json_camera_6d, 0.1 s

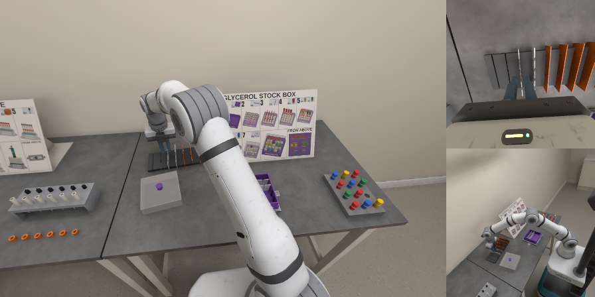R -246 4 828, 1 73 68, 97 -16 16, 14. Base. Camera 1439, 0 -73 -68
{"arm": {"position": [-0.246, 0.004, 0.828], "rotation": [-0.229, -0.662, 0.713, 0.973, -0.162, 0.163], "gripper": 0.014}, "base": [0.000, 0.000, 0.000]}

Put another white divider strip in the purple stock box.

{"arm": {"position": [-0.245, 0.012, 0.835], "rotation": [-0.226, -0.663, 0.713, 0.974, -0.156, 0.163], "gripper": 0.014}, "base": [0.000, 0.000, 0.000]}
